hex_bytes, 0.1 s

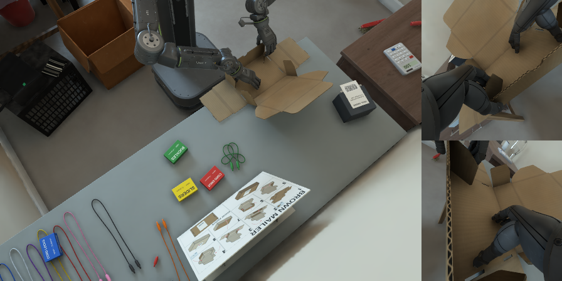R 171 1147 680, 3 100 -1, 100 -3 -7, 81, tips 13 -10 103, 17 88 105, 3 89 105, -10 90 102, -24 87 86. L 245 1106 823, 1 100 -1, -62 1 79, 38, tips 13 -15 104, 17 -67 105, 3 -63 105, -10 -63 102, -23 -65 92. Base. Camera 1939, 1 94 33, 100 -1 0

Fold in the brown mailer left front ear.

8008008008008008000008008008008008008008008008008008008008008008008358077FE8008008009808007F18008008008008008158008008158007FF812800800800800
